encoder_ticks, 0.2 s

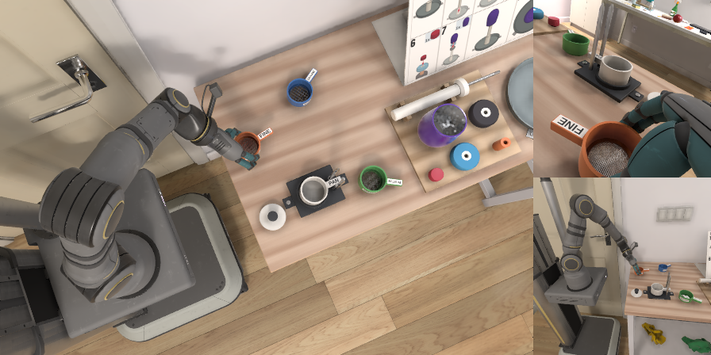R joints -23 17 22 127 118 -61 -3, 402 139 844, 45 9 -89, 19 -98 0, 55, tips 13 5 105, 17 73 106, 3 73 106. Torso joints 468. Base. Camera 349 -93 1819, 7 15 -99, 92 -39 0
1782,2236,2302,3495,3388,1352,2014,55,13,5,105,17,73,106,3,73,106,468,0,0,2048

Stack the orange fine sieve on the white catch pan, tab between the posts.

1836,2167,2276,3506,3402,1375,1929,40,14,19,105,17,66,105,4,70,105,468,0,0,2048
